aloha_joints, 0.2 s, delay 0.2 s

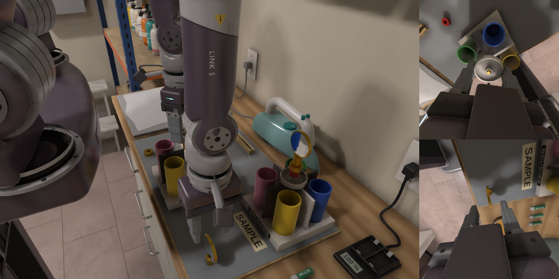R joints 12 16 53 112 -5 0 -96, 288 -238 1005, -1 0 -100, 100 -3 -1, 46. L joints -35 43 -6 130 -1 14 -9, 330 3 1065, 0 1 -100, -71 -70 0, 57. Torso joints 898. Base. Camera 152 -543 1439, 34 74 -58, 91 -42 -1
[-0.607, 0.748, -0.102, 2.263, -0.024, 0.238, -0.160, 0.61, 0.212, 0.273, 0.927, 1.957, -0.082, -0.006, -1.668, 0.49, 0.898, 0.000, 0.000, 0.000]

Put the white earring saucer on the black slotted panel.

[-0.607, 0.842, -0.060, 2.219, -0.038, 0.144, -0.145, 0.50, 0.212, 0.272, 0.928, 1.957, -0.082, -0.007, -1.668, 0.49, 0.898, 0.000, 0.000, 0.000]
